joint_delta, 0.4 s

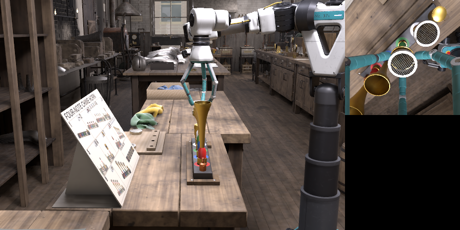R joints 73 56 -72 117 83 -98 -89, 522 -259 217, 0 0 -100, -85 53 0, 52, tips 0 -32 199, 28 16 199, -28 16 199. Torso joints 485. Base. Camera 1578 600 471, -71 -67 -22, -69 73 -1

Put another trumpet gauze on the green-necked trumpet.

R495502480497487521497485t500513496i483487495m518491495 B500500500
